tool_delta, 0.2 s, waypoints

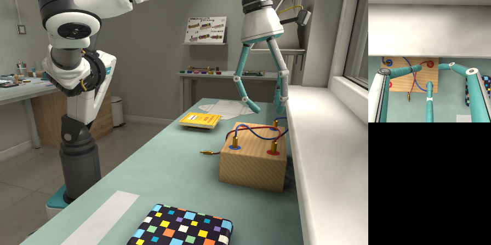R 194 143 536, 21 98 -7, -74 11 -67, 46, tips 0 -29 199, 27 14 199, -25 15 200. Base. Camera 340, 0 32 95, 100 0 0

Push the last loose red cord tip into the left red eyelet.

R457496462499499500499t500500500i499500500m500500500 B500500500
